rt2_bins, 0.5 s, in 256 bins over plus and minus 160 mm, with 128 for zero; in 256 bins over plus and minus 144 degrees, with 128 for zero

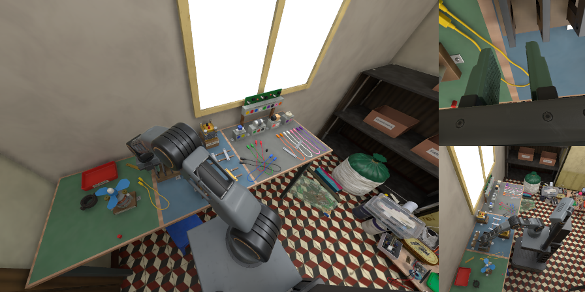R 533 273 114, 0 0 -100, 0 -100 0, 30. Base. Camera 11 134 763, 61 -27 -75, -41 -91 0

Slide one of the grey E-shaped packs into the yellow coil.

0 160 128 106 128 128 128 206 128 128 128
